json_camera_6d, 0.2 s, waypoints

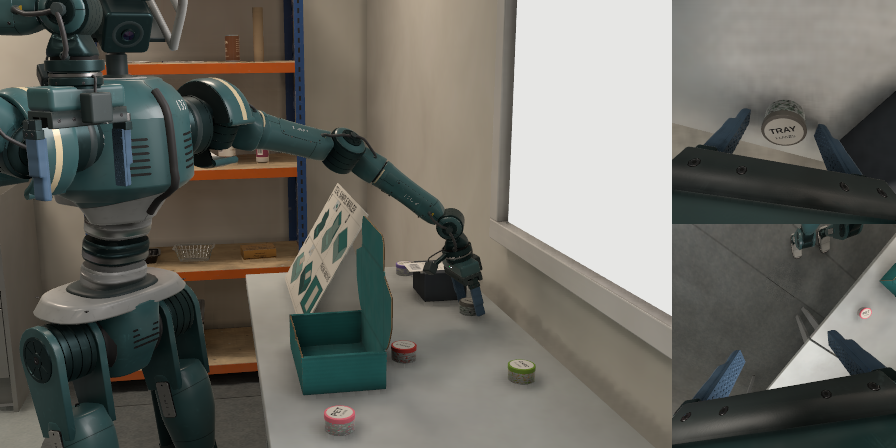R -314 -51 956, 1 98 22, 56 -19 80, 110. L 321 191 1821, 27 92 29, -28 -21 94, 85. Base. Camera 1414, -1 -98 -22
{"right": {"position": [-0.314, -0.051, 0.956], "rotation": [-0.827, -0.116, 0.551, 0.563, -0.189, 0.805], "gripper": 0.110}, "left": {"position": [0.321, 0.191, 1.821], "rotation": [-0.919, 0.340, -0.200, -0.282, -0.215, 0.935], "gripper": 0.085}, "base": [0.000, 0.000, 0.000]}

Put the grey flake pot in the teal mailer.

{"right": {"position": [-0.315, -0.051, 0.956], "rotation": [-0.826, -0.117, 0.551, 0.563, -0.188, 0.805], "gripper": 0.110}, "left": {"position": [0.321, 0.190, 1.821], "rotation": [-0.920, 0.338, -0.198, -0.281, -0.215, 0.935], "gripper": 0.042}, "base": [0.000, 0.000, 0.000]}
